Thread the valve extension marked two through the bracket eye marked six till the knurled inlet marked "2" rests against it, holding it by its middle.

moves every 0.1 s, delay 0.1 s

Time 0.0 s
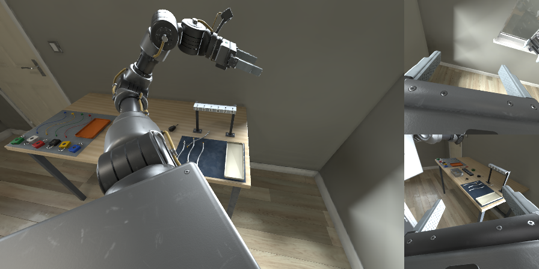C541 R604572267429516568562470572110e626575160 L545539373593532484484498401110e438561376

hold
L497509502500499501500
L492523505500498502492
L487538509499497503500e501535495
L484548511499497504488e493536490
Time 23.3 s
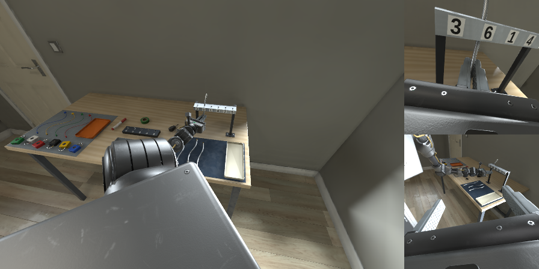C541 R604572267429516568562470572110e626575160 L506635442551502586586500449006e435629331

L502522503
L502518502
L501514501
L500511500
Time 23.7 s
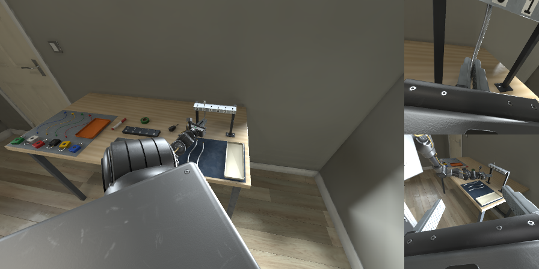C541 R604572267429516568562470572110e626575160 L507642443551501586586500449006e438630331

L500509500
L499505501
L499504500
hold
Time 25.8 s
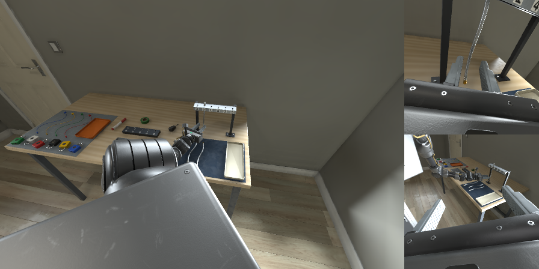C541 R604572267429516568562470572110e626575160 L501644433551502586586499449032e430631322

L485491473
L487491479
L492494486
hold
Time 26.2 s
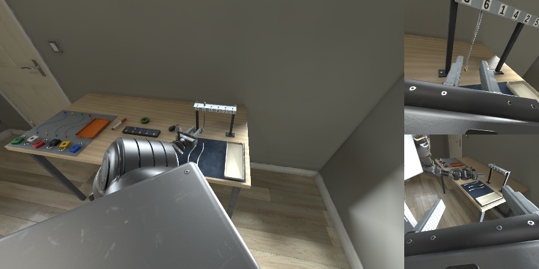C541 R604572267429516568562470572110e626575161 L494641421551502586586500449032e421628312

hold
hold
hold
hold
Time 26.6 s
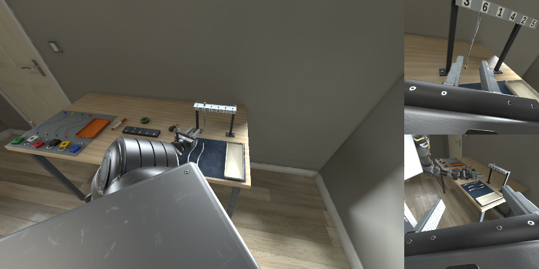C541 R604572267429516568562470572110e626575160 L493640420551502586586499449032e420628310

hold
hold
hold
hold
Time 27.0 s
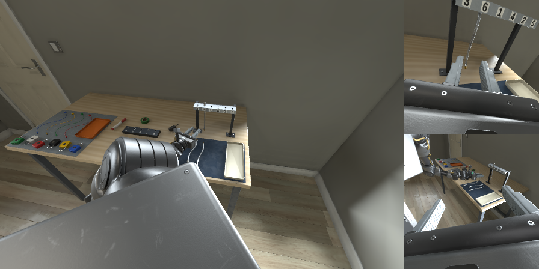C541 R604572267429516568562470572110e626575161 L493640420551502586586499449032e420628310

hold
hold
hold
hold
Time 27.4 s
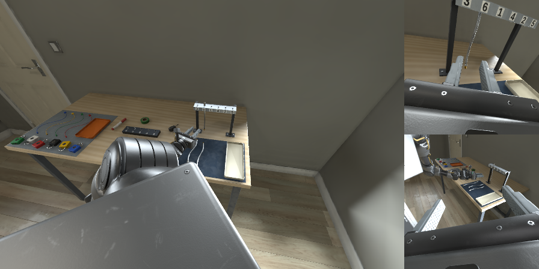C541 R604572267429516568562470572110e626575161 L493640420551502586586499449032e420628310

hold
hold
hold
hold
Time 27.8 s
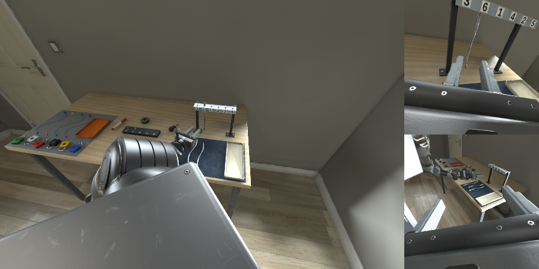C541 R604572267429516568562470572110e626575160 L493640420551502586586499449032e420628310

done
